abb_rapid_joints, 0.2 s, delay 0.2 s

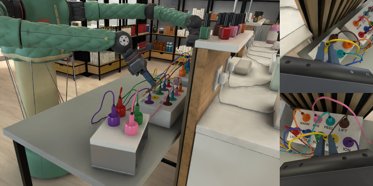R joints 87 33 -94 91 68 -48 31, 960 -21 129, 53 38 -76, 58 -82 0, 12. L joints 95 54 -99 83 105 -46 -18, 984 358 184, 48 -44 -76, -67 -74 0, 12. Torso joints 617. Camera 1424 -696 425, -57 72 -39, 77 63 4
T_ROB_R: MoveAbsJ [87.4,32.8,-93.7,90.7,67.6,-48.0,31.3], vmax, fine, tool0;
T_ROB_R: g_MoveTo 11.8;
T_ROB_L: MoveAbsJ [94.8,53.7,-98.7,83.3,104.8,-46.0,-18.3], vmax, fine, tool0;
T_ROB_L: g_MoveTo 11.7;
Set_torso [617.3];

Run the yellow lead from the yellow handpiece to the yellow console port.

T_ROB_R: MoveAbsJ [87.3,33.2,-93.2,89.0,69.4,-47.7,28.4], vmax, fine, tool0;
T_ROB_R: g_MoveTo 0.0;
T_ROB_L: MoveAbsJ [94.8,53.8,-98.7,83.2,104.9,-46.0,-18.4], vmax, fine, tool0;
T_ROB_L: g_MoveTo 0.0;
